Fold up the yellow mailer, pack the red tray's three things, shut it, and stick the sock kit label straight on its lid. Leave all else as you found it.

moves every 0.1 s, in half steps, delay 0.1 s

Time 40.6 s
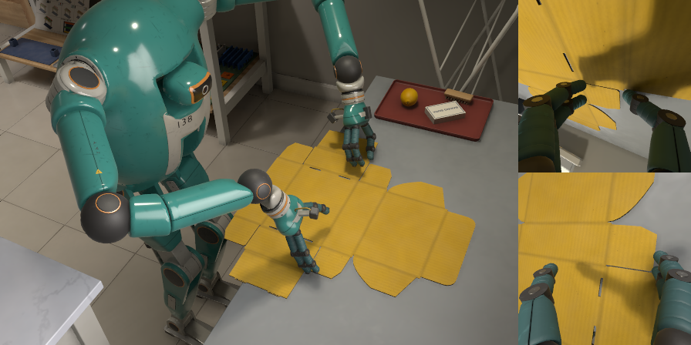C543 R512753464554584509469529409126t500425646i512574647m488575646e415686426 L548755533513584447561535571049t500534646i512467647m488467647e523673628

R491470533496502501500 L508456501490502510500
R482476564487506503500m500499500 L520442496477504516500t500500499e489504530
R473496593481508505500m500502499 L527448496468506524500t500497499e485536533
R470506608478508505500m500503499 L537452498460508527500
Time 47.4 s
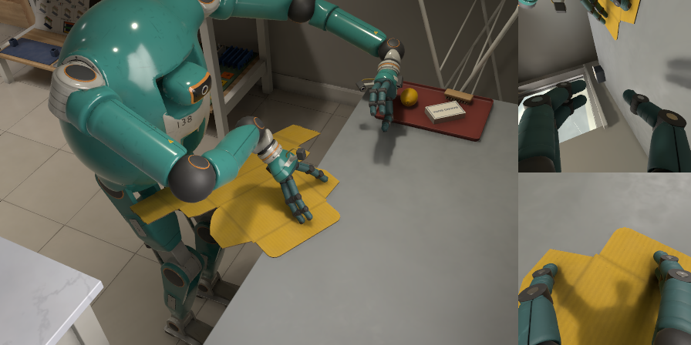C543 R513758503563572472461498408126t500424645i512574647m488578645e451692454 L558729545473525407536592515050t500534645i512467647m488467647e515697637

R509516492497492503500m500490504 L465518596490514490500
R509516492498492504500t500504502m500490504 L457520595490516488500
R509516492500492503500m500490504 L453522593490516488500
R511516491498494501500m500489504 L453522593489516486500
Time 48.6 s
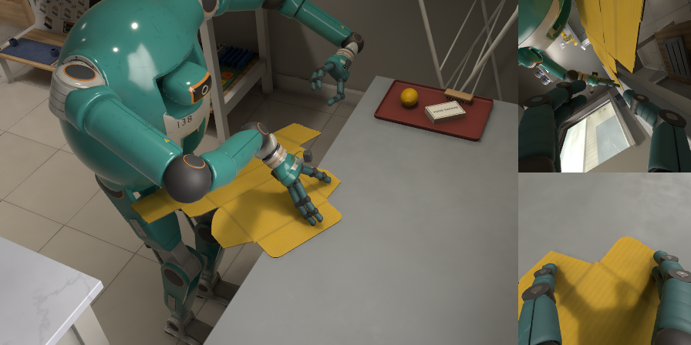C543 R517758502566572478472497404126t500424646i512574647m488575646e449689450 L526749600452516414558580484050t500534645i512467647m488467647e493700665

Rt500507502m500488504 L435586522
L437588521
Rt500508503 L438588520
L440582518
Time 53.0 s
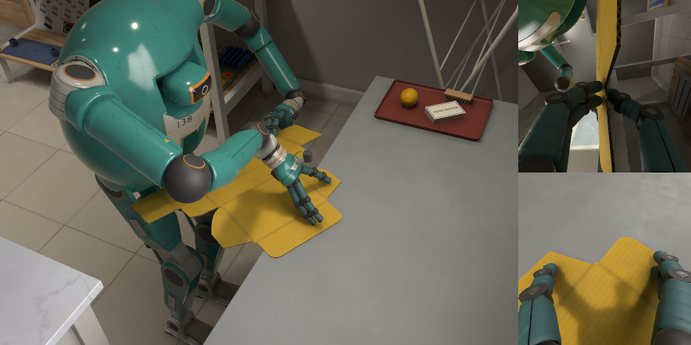C543 R517758501566572478471496404126t500425646i512574647m488573647e449689450 L488777589464491407521596483002t500509646i512490647m488490647e471722665

Lt500499499i500501499m500501499
Lt500488493i500510495m500509495
Rm500486505 Lt500477485i500518490m500518490
Lt500470480i500524487m500524487
Rm500486504 Lm500523488
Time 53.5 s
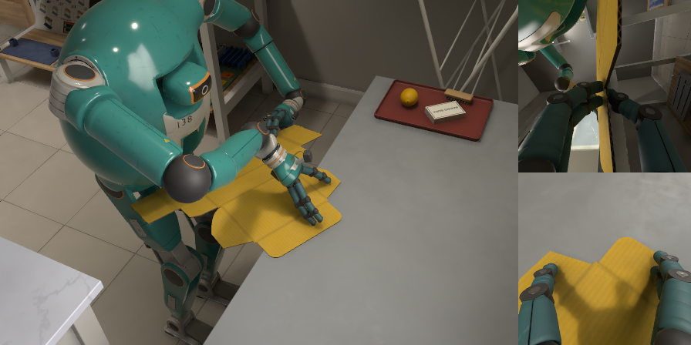C543 R517758501566572478471496404126t500425646i512574647m488573647e449689450 L488777589464491407521596483000t500507645i512492646m488492646e471722665

hold
Rt500506502m500487504
Lt500472482
Rm500487504
hold
R500518497500498503500 L498494501504498502500
R505518496500496503500 L493482501508496506500
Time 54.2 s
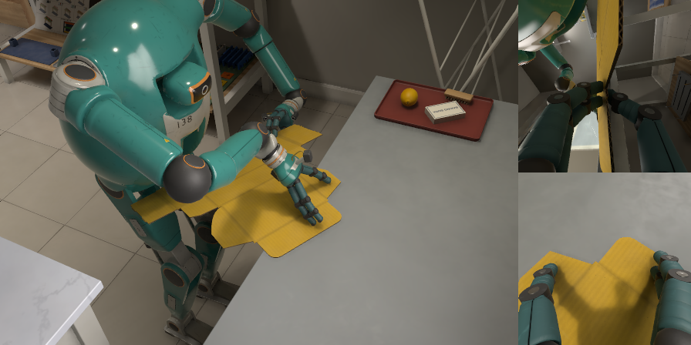C543 R517758501566572478471496404126t500425645i512574647m488573647e449689450 L488777589464491407521596483000t500506644i512492646m488492646e471722665

R509518495500492503500 L486472496513494510500
R512518493500490503500m500488503 L481470492515492511500
R515518493501490502500m500489503 L477468488513490510500
R515518493501490502500t500505502 L475468482512490511500i500520489m500524487
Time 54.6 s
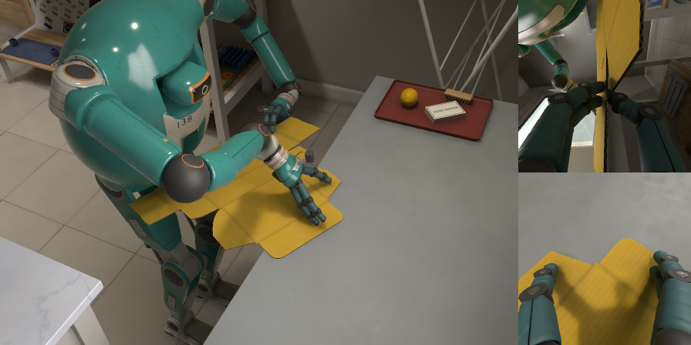C543 R518758501566572481476496403126t500426646i512574647m488572647e449687449 L485772589469497405516598492000t500507644i512494645m488492646e469714672

R515518493500488503500m500491503 L475466479513488513500
R516516492500486503500t500503501m500492503 L474466475513488513500
R518516493501486502500m500493502 L477466472511486514500
R518516493501486502500t500502501m500494502 L479466471511486514500i500518490m500527486
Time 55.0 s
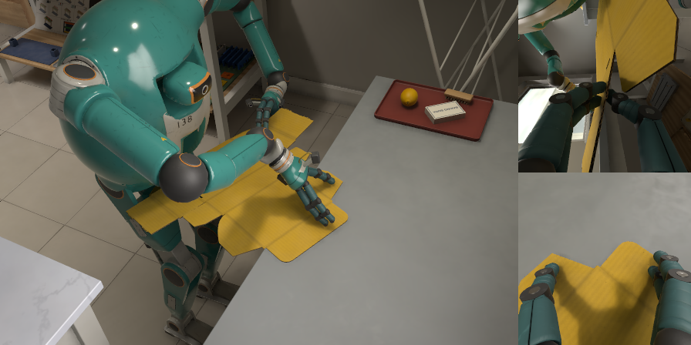C543 R522758500568572486484496401126t500427646i512574647m488570648e448685448 L481766586476505403510599502000t500507644i512495645m488490646e465704679

R516516494500486503500m500495502 L479464471511486514500
R517516496500486503500t500501500 L480464470511486514500
R516516497501488502500m500497501 L481476471509488511500
R516516497501488502500t500501500m500497501 L486490473504488505500
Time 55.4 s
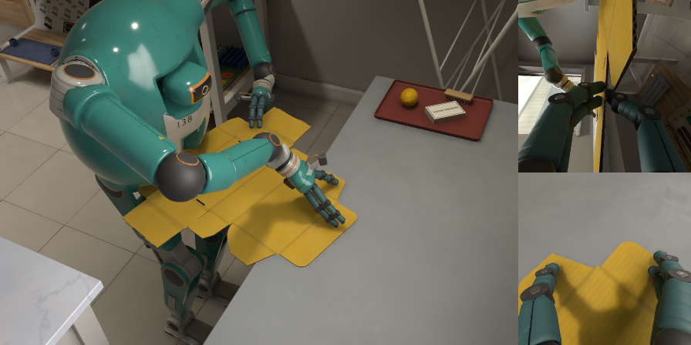C543 R526758499569572494496496400126t500427646i512574647m488570648e447683446 L475758579487512402498599513000t500506644i512494646m488492646e462697683

R516514497500488503500m500497501 L487498475500488503500
R516514497500490503500m500497501 L488500476500488500500
R513514497500492500500t500501501m500498501 L491502479500490500500
R509514498500494500500 L493502482500492500500
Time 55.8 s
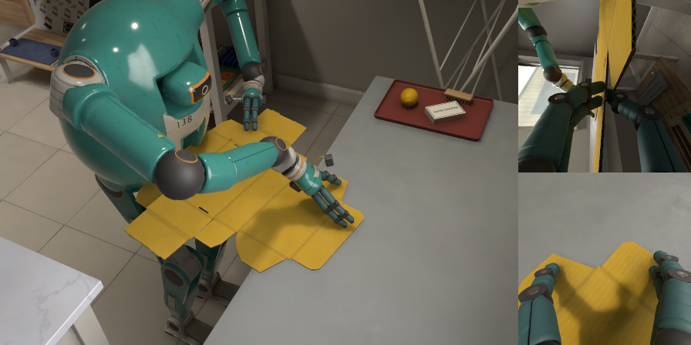C543 R530758499569573500504496400126t500427646i512574647m488571648e447681446 L472757574496514401495599514000t500506644i512494646m488492646e456699684

R504514499500496503500t500502501m500498501 L495502488
R503514500500498503500m500499501 L499502493
Rm500499500
Rt500501500m500499500
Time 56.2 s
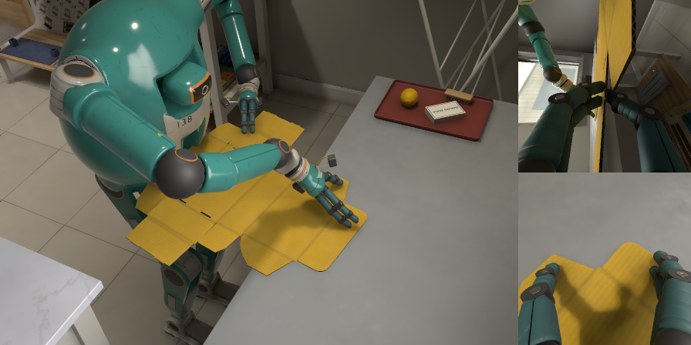C543 R531758498569572503508496400126t500427647i512574647m488572648e447681446 L471757571499514401494599514000t500506644i512494646m488492646e454701683

Rm500499500
R504514499498498501500 L503500495500498500500
R513514497498496501500m500499500e508498509 L505498488500496500500
R523514497498494501500m500501500e511494514 L509498482500494500500
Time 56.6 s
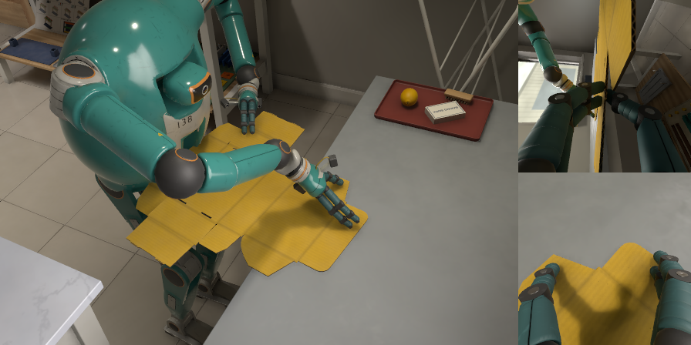C543 R532758498569572504509497400126t500427646i512574647m488573647e447681446 L471756571500513401494599513000t500506644i512494646m488492646e453701683

R529512497498492501500 L511498478500492500500
R533512496498492501500 L512498474501490502500
R536512496498490501500t500502501 L514496470501488502500
R540510495498490501500m500499500 L516496469500490500500
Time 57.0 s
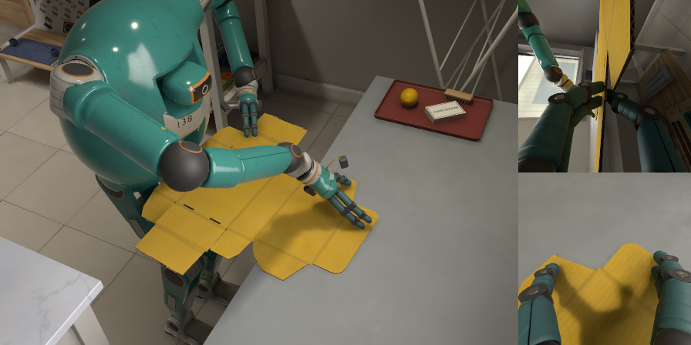C543 R538758497569572508515497401126t500427646i512574647m488574647e450678448 L473756566506514401493599513000t500506644i512494646m488492646e451704682

R540510495499492498500 L522498474500492500500
R542510497t500502501 L530498480500494500500
R539510497499498496500 L537498488
R539510497498500494500 L541500493
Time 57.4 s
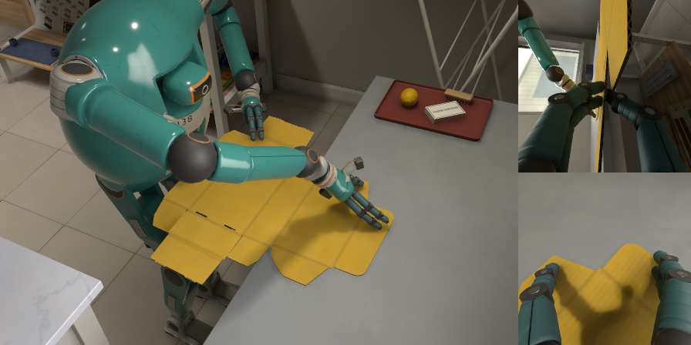C543 R547758496569571512520497402126t500427646i512574647m488574646e453677452 L478755561511513402493599513000t500506644i512493646m488492646e450709680

R537510495498500494500 L542502494
R537510495499500496500 L542502494
R537510495499500496500 L539500494
R536510496498500494500 L536500494
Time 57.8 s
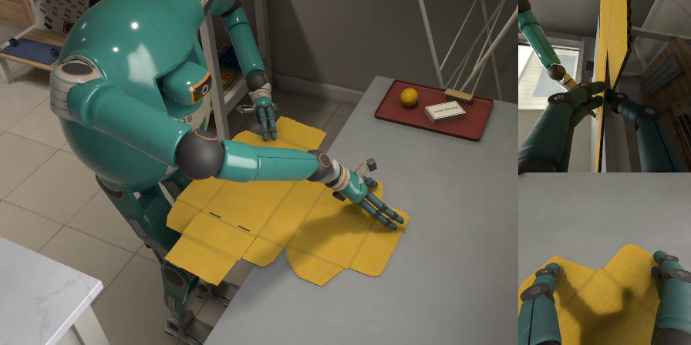C543 R556758495572568513520497402126t500427646i512574647m488574646e456679457 L487755560511513402493599513000t500506644i512493646m488492646e457710678

R533510496498500494500 L536502494500498500500
R530510496499500496500t500501500 L535502495
R527510498m500500501 L530500496
R524510498497500497500m500500501 L525500495
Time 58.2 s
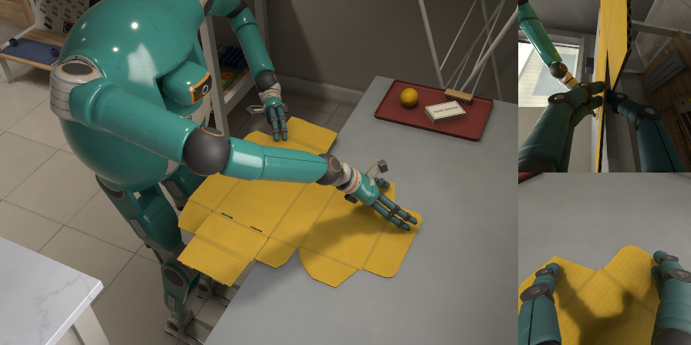C543 R563759494575565513520497402126t500428646i512574647m488574646e459681462 L494755559512513402493599513000t500506644i512493646m488492646e462710677

R520508499m500499500 L522502495
R514508499499500498500 L516502497
hold
Rt500501501
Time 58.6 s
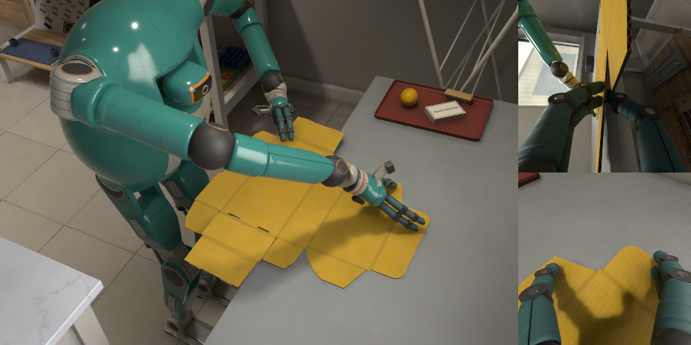C543 R566759493576564514520497402126t500427646i512574647m488574647e461682466 L498755558512513402493599513000t500506644i512493646m488492646e465710675

R500508503
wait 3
L499502498t500473483i500520489m500525485
Rt500500499
hold
Rt500499500m500501500
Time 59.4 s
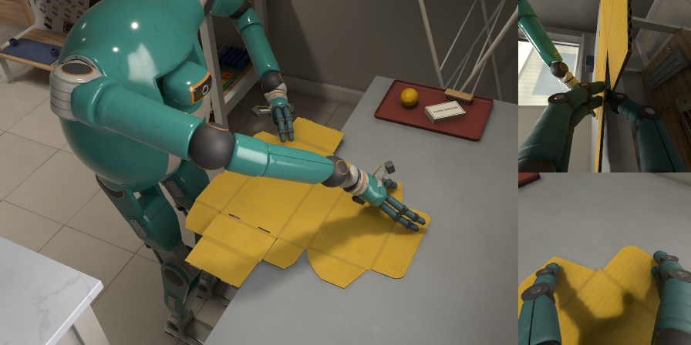C543 R566759493576564514521497402126t500427646i512574647m488574646e461682466 L498755558512513402493599513000t500506644i512493646m488492646e465711675

hold
R497504503
R486484509498502501500e495486481
R469460515498506504500m500499501e487470462
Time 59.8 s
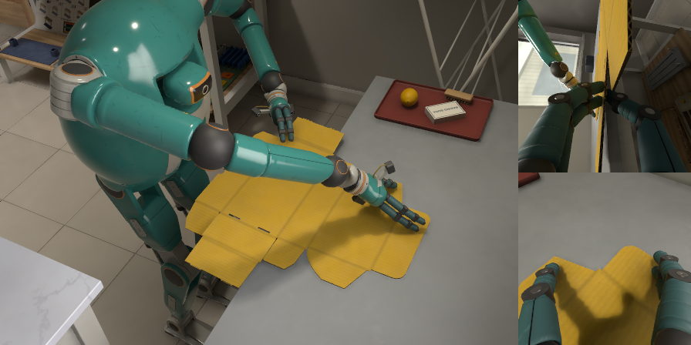C543 R566759493576564513520496402126t500427647i512574647m488575646e461682466 L498755558512513402493599513000t500506644i512493646m488492646e465711675

R444456520499514506500t500499499m500499500e476468449 L507500499
R417472525500522510500 L515500496
R399486529501526514500t500499499 L522502492500498500500
R393490531500530516500 L528500490
